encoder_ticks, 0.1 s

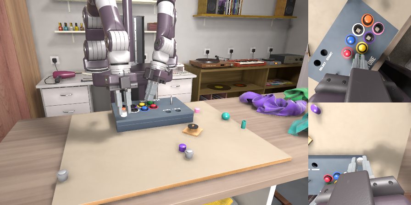R joints -9 23 25 87 0 36 -1, 511 -117 99, 14 2 -99, 19 -98 1, 19. L joints -22 -2 46 106 45 20 -85, 374 7 86, 15 -32 -93, -91 -42 0, 4. Torso joints 686. Base. Camera 1133 -192 353, -90 26 -34, 28 96 0
1942,2308,2335,3042,2043,2457,2036,19,1801,2026,2572,3251,2561,2278,1084,4,686,0,0,2048

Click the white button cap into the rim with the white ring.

1905,2258,2355,3100,2046,2436,2043,0,1806,2027,2619,3224,2601,2266,1038,7,686,0,0,2048
